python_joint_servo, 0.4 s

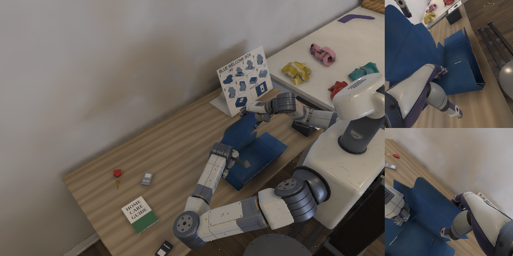R joints 47 22 -45 135 23 -115 53, 460 -72 281, 13 1 -99, 98 12 14, 55, tips 15 12 124, 21 82 125, 4 82 125, -13 82 122, -27 84 109. L joints 45 45 -63 121 64 -65 -6, 413 78 117, -2 6 -100, -32 95 6, 96, tips 15 12 123, 21 -107 124, 4 -108 125, -13 -107 122, -28 -104 102. Torso joints 730. Base. Camera -38 720 1169, 52 -47 -72, -66 -75 1
right.servo_j([0.828, 0.386, -0.785, 2.357, 0.406, -2.014, 0.928])
right.gripper.move(0.055)
right.move_thumb(0.015, 0.012, 0.124)
right.move_index(0.021, 0.082, 0.125)
right.move_middle(0.004, 0.082, 0.125)
right.move_ring(-0.013, 0.082, 0.122)
right.move_little(-0.027, 0.084, 0.109)
left.servo_j([0.790, 0.793, -1.105, 2.118, 1.110, -1.136, -0.099])
left.gripper.move(0.096)
left.move_thumb(0.015, 0.012, 0.123)
left.move_index(0.021, -0.107, 0.124)
left.move_middle(0.004, -0.108, 0.125)
left.move_ring(-0.013, -0.107, 0.122)
left.move_little(-0.028, -0.104, 0.102)
torso.move(0.730)
base.move(0.000, 0.000, 0.000)

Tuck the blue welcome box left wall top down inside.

right.gripper.move(0.054)
right.move_thumb(0.015, 0.011, 0.124)
right.move_index(0.021, 0.080, 0.125)
right.move_middle(0.004, 0.081, 0.125)
right.move_ring(-0.012, 0.082, 0.121)
left.servo_j([0.685, 0.796, -1.093, 2.276, 0.749, -1.212, 0.333])
left.move_index(0.021, -0.107, 0.123)
left.move_little(-0.028, -0.104, 0.103)
